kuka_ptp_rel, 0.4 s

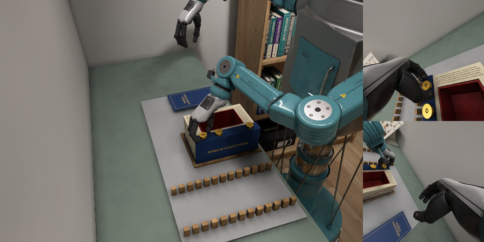R joints 101 64 -77 116 82 -72 30, 479 -242 312, 0 0 -100, 91 41 0, 35, tips 15 22 124, 24 72 126, 6 72 125. L joints 75 14 -80 91 34 -100 95, 535 52 131, 0 -1 -100, -91 -42 1, 35, tips 15 -22 124, 23 -71 125, 7 -72 125. Torso joints 358. Base. Camera 756 698 748, -18 -75 -64, -96 28 -5

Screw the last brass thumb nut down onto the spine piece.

R: PTP_REL {A1 -0.03, A2 0.05, A3 0.01, A4 -0.03, A5 0.03, A6 0.04, A7 -0.07}
R: GRIP(34.9)
L: PTP_REL {A1 -0.50, A2 -3.52, A3 1.11, A4 -4.15, A5 -0.92, A6 -5.35, A7 6.17}
L: GRIP(13.7)
L: SET_thumb({thumb_x -0.5, thumb_y -11.5, thumb_z 0.1})
L: SET_index({index_x 0.0, index_y 11.5, index_z 0.6})
L: SET_middle({middle_x 0.0, middle_y 11.7, middle_z 0.6})
